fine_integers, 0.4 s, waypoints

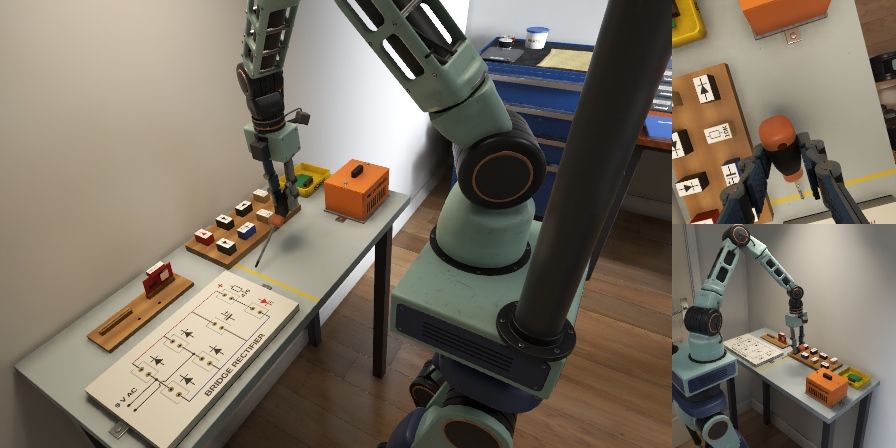R 477 -73 134, 1 -10 -99, -100 2 -1, 32. Base. Camera -75 551 655, 45 -67 -59, -85 -53 -4
47708,-7282,13437,21523,-21960,1240,3227,0,0,0

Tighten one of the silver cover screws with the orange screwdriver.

47810,-3154,17135,18941,-19256,5453,0,-9,-4,1
